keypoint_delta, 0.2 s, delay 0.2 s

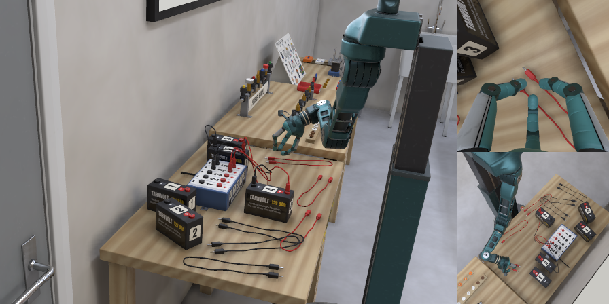R 268 834 2023, -42 90 8, 88 39 29, 26, tips 0 -21 152, 18 11 153, -19 11 152. Base. Camera 888, 3 39 92, 100 -6 0

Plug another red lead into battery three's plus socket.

R508505510487489491477494481t500500500i501500500m500500500 B500500500
